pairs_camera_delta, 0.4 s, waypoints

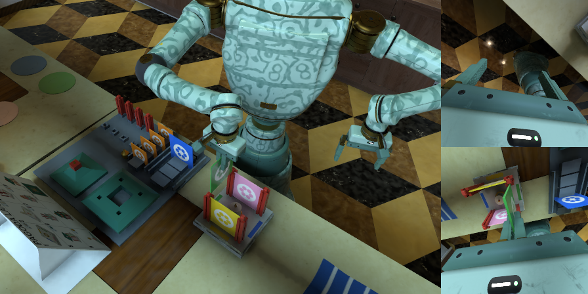R 6 49 982, -4 66 75, -79 -47 38, 3. L 414 41 1054, -5 66 75, -97 -20 11, 110. Base. Camera 1009, 5 -67 -74

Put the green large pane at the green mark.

R: position x=-1 y=+7 z=+7 grip=-3 | L: position x=+0 y=+0 z=+0
